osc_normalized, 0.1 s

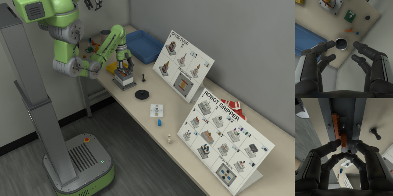R 430 -97 119, -2 -29 -96, 100 -2 -2, 7, tips 18 -11 146, 18 12 146, -18 6 146, -18 -4 146. L 525 457 318, 0 -1 -100, -50 87 -1, 40, tips 18 28 146, 18 -28 147, -18 -28 147, -18 28 146. Base. Camera -256 -1252 1124, 43 60 -68, 81 -59 -1

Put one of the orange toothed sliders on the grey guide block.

[0.000, 0.000, 0.000, 0.000, 0.000, 0.000, 0.84, 0.000, -0.018, 0.002, 0.000, 0.016, 0.003, 0.000, 0.017, 0.003, 0.000, -0.018, 0.004, 0.000, 0.000, 0.000, 0.000, 0.000, 0.000, 0.36, 0.000, 0.000, 0.000, 0.000, 0.000, 0.000, 0.000, 0.000, 0.000, 0.000, 0.000, 0.000, 0.000, 0.000, 0.000]
